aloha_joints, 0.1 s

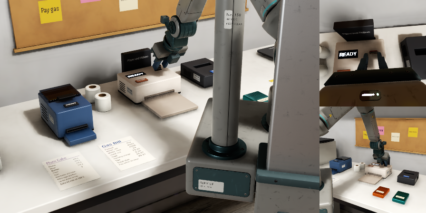R joints -38 50 4 99 -3 -9 -3, 562 455 856, 45 44 -77, 71 -70 1, 27. Torso joints 547. Camera -867 89 1414, 87 23 -44, 24 -97 -1
[-0.657, 0.874, 0.072, 1.730, -0.055, -0.156, -0.053, 0.25, 0.547]

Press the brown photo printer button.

[-0.625, 0.824, 0.144, 1.742, -0.044, -0.028, -0.037, 0.00, 0.547]
